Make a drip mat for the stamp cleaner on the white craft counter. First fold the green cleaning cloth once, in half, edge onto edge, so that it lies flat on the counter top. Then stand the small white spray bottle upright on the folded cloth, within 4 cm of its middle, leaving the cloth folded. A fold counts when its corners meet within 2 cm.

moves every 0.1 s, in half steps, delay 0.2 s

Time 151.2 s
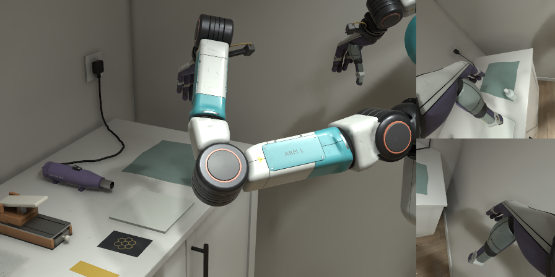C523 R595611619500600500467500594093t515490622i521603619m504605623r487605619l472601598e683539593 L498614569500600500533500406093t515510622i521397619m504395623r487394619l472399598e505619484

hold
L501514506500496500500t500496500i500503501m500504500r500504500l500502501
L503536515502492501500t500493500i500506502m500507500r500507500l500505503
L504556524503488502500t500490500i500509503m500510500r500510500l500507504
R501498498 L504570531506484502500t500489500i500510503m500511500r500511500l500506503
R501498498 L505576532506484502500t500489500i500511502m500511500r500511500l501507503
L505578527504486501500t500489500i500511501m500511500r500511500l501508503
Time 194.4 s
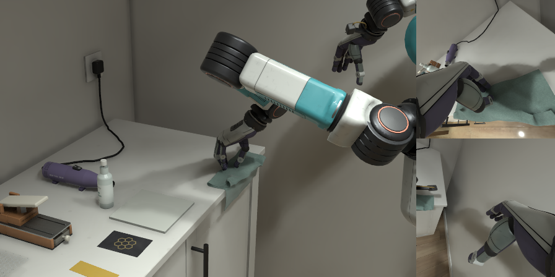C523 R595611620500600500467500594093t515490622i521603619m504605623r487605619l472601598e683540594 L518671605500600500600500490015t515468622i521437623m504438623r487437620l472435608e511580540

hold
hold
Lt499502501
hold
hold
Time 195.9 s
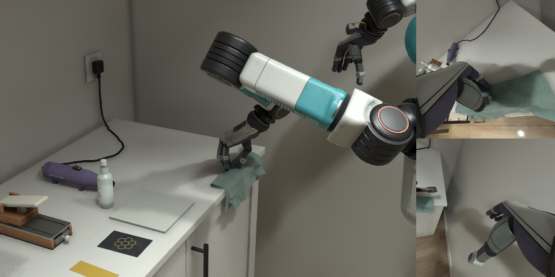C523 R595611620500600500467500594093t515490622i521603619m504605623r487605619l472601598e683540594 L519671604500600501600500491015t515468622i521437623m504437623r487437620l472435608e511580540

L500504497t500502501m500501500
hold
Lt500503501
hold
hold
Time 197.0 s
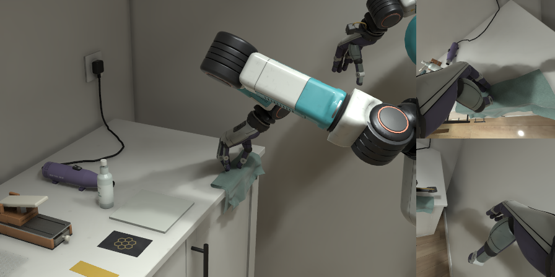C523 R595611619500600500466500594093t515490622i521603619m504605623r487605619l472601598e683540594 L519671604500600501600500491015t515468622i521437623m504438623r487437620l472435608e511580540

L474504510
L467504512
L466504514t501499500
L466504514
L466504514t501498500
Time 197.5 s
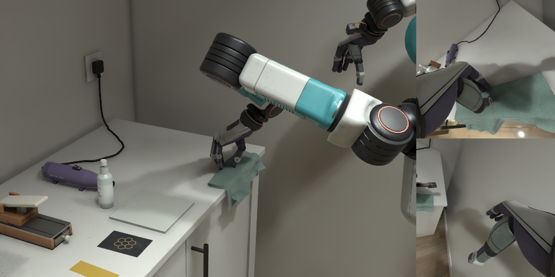C523 R595611619500600500467500594093t515490622i521603619m504605623r487605619l472601598e683540594 L513671607500600501600500491018t514470622i521437623m504438623r487437620l472435608e511581539

L466504514
L466504514t502498500
L466504514t502498500
L466504514t502498500
L463504514
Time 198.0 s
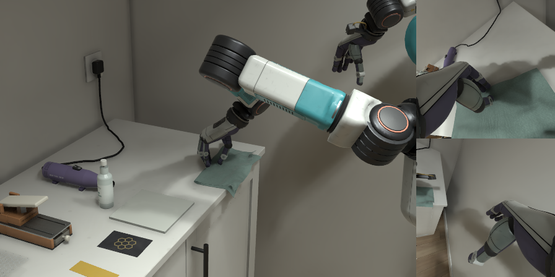C523 R595611619500600500467500594093t515490622i521603619m504605623r487605619l472601598e683540594 L504671611500600500600500491016t515468622i521437623m504438623r487437620l472435608e510582540

L459504516
L454504520t501499500
L453504521
L455504518
L462500516
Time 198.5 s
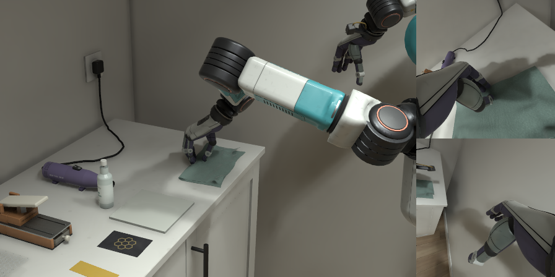C523 R595611619500600500466500594093t515490622i521603619m504605623r487605619l472601598e683540594 L492671616500600500600500491014t516467622i521437623m504438623r487437620l472435608e510584541

Re499496494 L480482510499502502500
L495458503499504502500e498488486
L503436500500512500500t499501500e494484469
L508430496500522500500e493476457
L509432495500526500500
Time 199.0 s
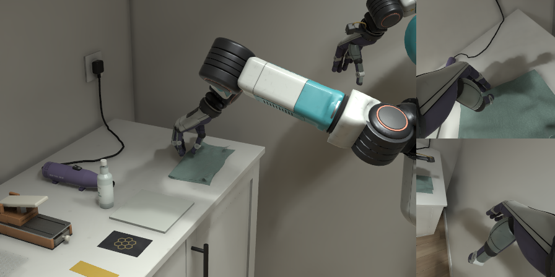C523 R595611620500600500467500594093t515490622i521603619m504605623r487605619l472601598e683539593 L487663619500600500599500487014t516466622i521437623m504438623r487437620l472435608e510582539

L507438495500526500500
L505454494500522500500
L504468495500514500500
L503484500500508500500
hold
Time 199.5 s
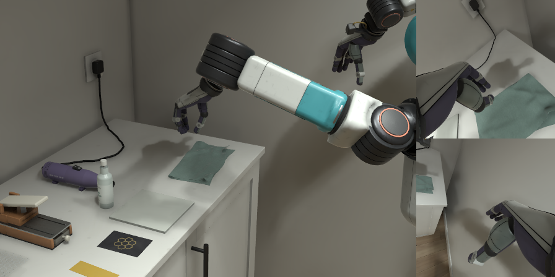C523 R595611619500600500467500594093t515490622i521603619m504605623r487605619l472601598e683539593 L489649617500600500594500466015t515467622i521437623m504438623r487437620l472435608e509578529

hold
hold
L516512512
R500498500 L532526528500502500500
L543536542500504500500
L550540547500506500500
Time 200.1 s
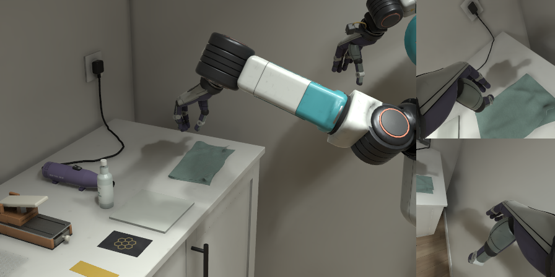C523 R595611619500600500466500594093t515490622i521603619m504605623r487605619l472601598e683539593 L492650620500600500594500465015t515467622i521437623m504438623r487437620l472435608e510578533

L551542548501506498500
L550544547501504498500
L545540540500504500500
L542536531502504501500
L536532516
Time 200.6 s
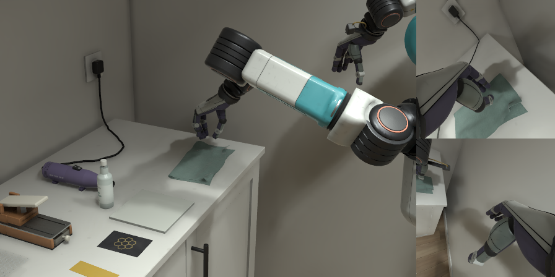C523 R595611620500600500466500594093t515490622i521603619m504605623r487605619l472601598e683539593 L505662633500600500592500460015t515467622i521437623m504438623r487437620l472435608e516580549

R501500498 L529528502
L525520497
L523514493
L525508491
L522504492
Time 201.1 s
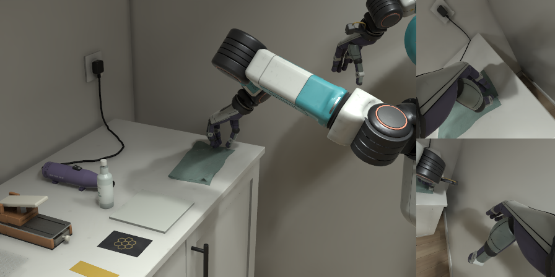C523 R595611620500600500466500594093t515490622i521603619m504605623r487605619l472601598e683539593 L514670635500600500591500459015t515467622i521437623m504438623r487437620l472435608e518582555

L516504492
L512506494
hold
L504500498
L502486497
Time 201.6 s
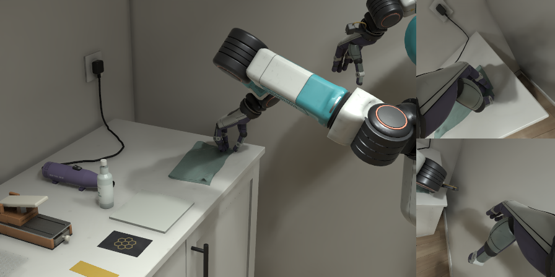C523 R595611620500600500467500594093t515490622i521603619m504605623r487605619l472601598e683539593 L518671634499600501591501459015t515467622i521437623m504438623r487437620l472435608e518582555

L501470496
L491460493
L480458487
L465456480e481490460
L455454477e477496454
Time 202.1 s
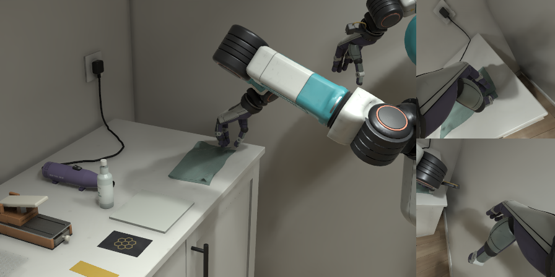C523 R595611620500600500467500594093t515490622i521603619m504605623r487605619l472601598e683539593 L517665632500600501591500459015t515467622i521437623m504437623r487437620l472435608e517578551

L450456476e482490452
L453458478e485492458
L462464483
L473474486
L486488492
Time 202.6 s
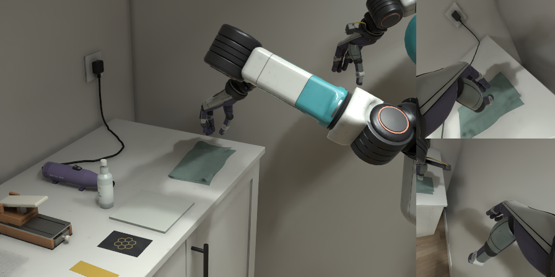C523 R595611620500600500467500594093t515490622i521603619m504605623r487605619l472601598e683539593 L505653627500600501591500459015t515467622i521437623m504437623r487437620l472435608e512576539

L497496498
hold
hold
Lt500502501i500496501m500499500
Lt499518504i501478500m500489501r500495500l500499500
Lt498540501i501453492m499463498r499479501l499491500
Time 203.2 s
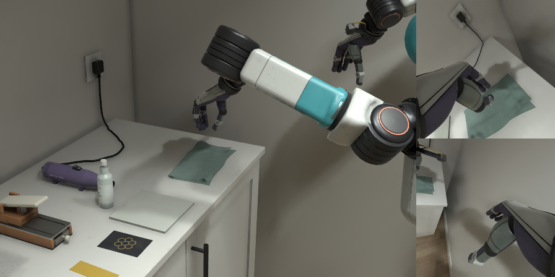C523 R595611620500600500467500594093t515490622i521603619m504605623r487605619l472601598e683539593 L502651625500600500591500459016t515468622i521436623m504437623r487437620l472435608e512576537

Lt498557490i500446482m500447490r499454494l495466492
Lt500552481i499456478m500447482r500443483l494451479
Lt501534482r501456482l497455473
Lt502515489i500492492
Lt503508493i500495495m500492493r501489492l502490488
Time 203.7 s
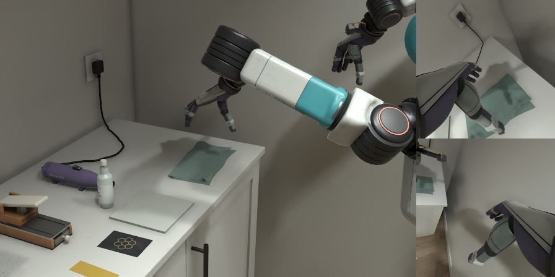C523 R595611620500600500467500594093t515490622i521603619m504605623r487605619l472601598e683539593 L502651625500600500591500459093t512528613i521374604m504376609r487379608l467389591e512576537

Lt501502497r500494495l501496494
Lt500501498l500497495
L501504506497500500500t500498501i500505505m500505505r500504504l502503504
L503516515493500502500t500494503i500509508m500509508r500508508l503506508
L507524523492500504500t500491507i500512510m500511510r500511510l503507509
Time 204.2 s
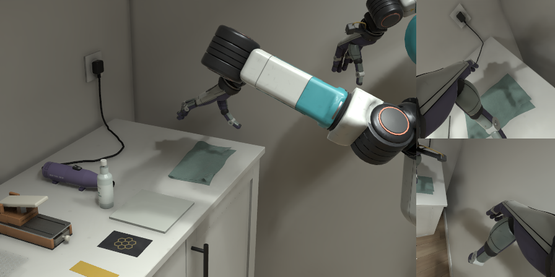C523 R595611619500600500467500594093t515490622i521603619m504605623r487605619l472601598e683539593 L502651626500600500591500459093t515537606i521370600m504369604r487369600l468377578e512576538

L506524525491498505500t500490508i500512509m500511509r500511509l502507507
L507524523491498505500t500488508i500512508m500511508r500511508l501507507
L507526523492500504500t500490506i500506504m500505504r500506504l501504504
L507526523492500504500t500491504i501505503m500505503r500506504l500503503
L507524523492498504500t500497504i501500500m501500500l500504503
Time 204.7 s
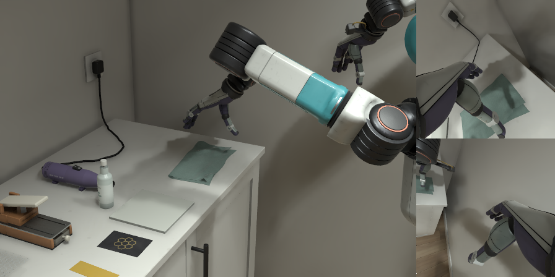C523 R595611620500600500467500594093t515490622i521603619m504605623r487605619l472601598e683539593 L504659632496599491591500460093t515522616i521388614m504385617r488385614l472388591e517578551

L507524523492498504500t500501500i500503501m500502500
L505524522492500504500t500506496i500501501m500502502l500502501
L503518515493500502500t500502497l500501501
L502506507496500502500t500499499
Lt500496501m500501500
